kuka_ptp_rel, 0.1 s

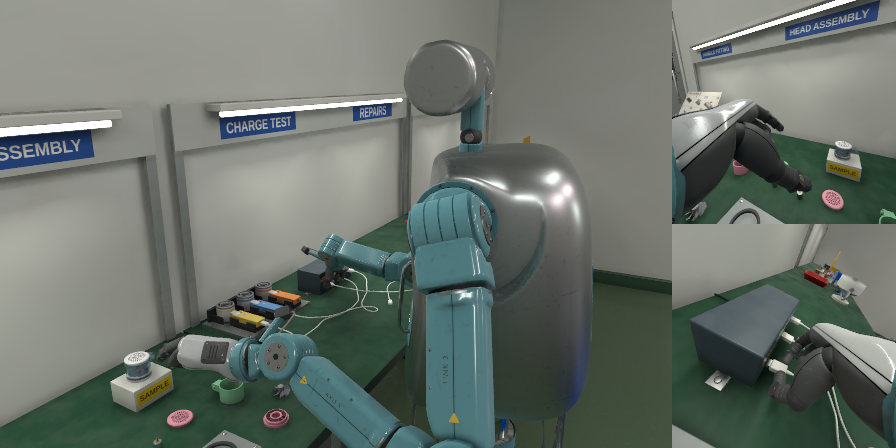R joints 28 13 11 71 -31 -77 97, 513 -514 26, 32 -11 -94, -22 -97 3, 4, tips 19 33 106, 19 60 108, 7 45 64. L joints -12 31 1 132 3 -40 74, 469 277 207, 65 -44 -62, -74 -55 -39, 57, tips 15 3 125, 15 -96 125, 7 -44 74. Torso joints 362. Base. Camera -34 907 656, 34 -90 -26, -94 -34 -2

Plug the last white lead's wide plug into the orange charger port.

R: GRIP(0.0)
R: SET_thumb({thumb_x 0.0, thumb_y 6.0, thumb_z -4.0})
R: SET_index({index_x 1.0, index_y -6.0, index_z -4.0})
L: GRIP(57.3)
